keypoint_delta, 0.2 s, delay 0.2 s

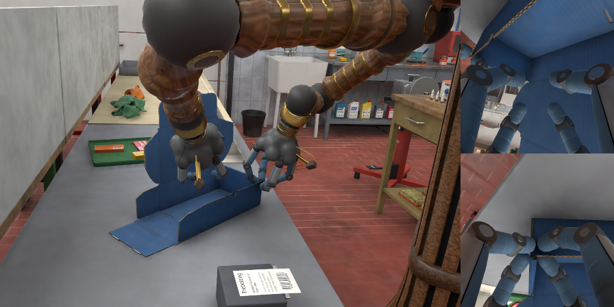R 119 483 1152, -29 94 19, -95 -26 -15, 15, tips 0 -17 169, 17 -3 169, 0 18 169, -23 -5 172. L -49 403 1066, 12 69 72, -59 63 -50, 52, tips 0 36 179, 36 0 179, 0 -36 179, -36 0 179. Base. Camera 558, 2 33 95, 100 -6 0

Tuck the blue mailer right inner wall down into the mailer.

R504513497551515507451487491t500474509i527502509m500531510r478504506 L500500500503497502498503497t500500500i501500500m500500500r500500500 B500500500
